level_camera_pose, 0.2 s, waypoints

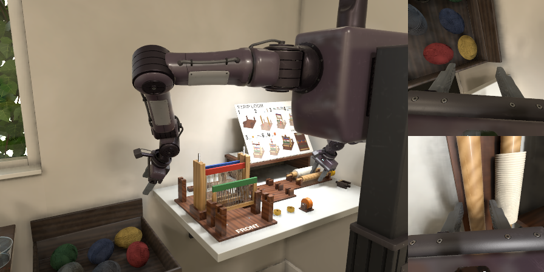R 558 499 1399, -21 91 37, -44 -42 79, 44. L -213 400 1036, -48 79 38, -15 -50 85, 70. Base. Camera 537, 0 21 98, 100 0 0
R640625600479591537456458579044 L447600509452579538485450585070 B500500500

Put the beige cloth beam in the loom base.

R639625600479590537456457579004
